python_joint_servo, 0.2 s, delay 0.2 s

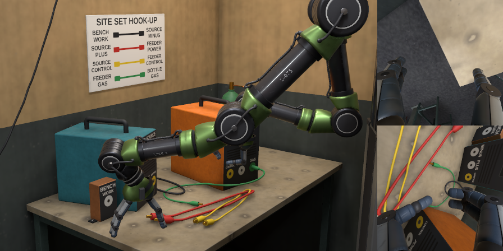R joints 1 -19 124 -1 -107 -10, 413 -218 157, 60 8 -79, 79 12 61, 27, tips 0 -22 130, 12 21 130, -12 22 131. L joints 4 35 45 19 -113 29, 598 221 84, 2 0 -100, -85 -52 -2, 126, tips 0 75 145, 12 -74 147, -12 -74 147. Torso joints 754. Base. Camera 204 1508 712, 18 -95 -24, -98 -19 0
right.servo_j([0.019, -0.339, 2.158, -0.021, -1.862, -0.169])
right.gripper.move(0.027)
right.move_thumb(0.000, -0.022, 0.130)
right.move_index(0.012, 0.021, 0.130)
right.move_middle(-0.012, 0.022, 0.131)
left.servo_j([0.069, 0.605, 0.777, 0.337, -1.980, 0.514])
left.gripper.move(0.126)
left.move_thumb(0.000, 0.075, 0.145)
left.move_index(0.012, -0.074, 0.147)
left.move_middle(-0.012, -0.074, 0.147)
torso.move(0.754)
base.move(0.000, 0.000, 0.000)

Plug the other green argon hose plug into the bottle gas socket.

right.servo_j([0.016, -0.324, 2.142, -0.006, -1.869, -0.123])
right.move_index(0.012, 0.022, 0.130)
right.move_middle(-0.012, 0.021, 0.130)
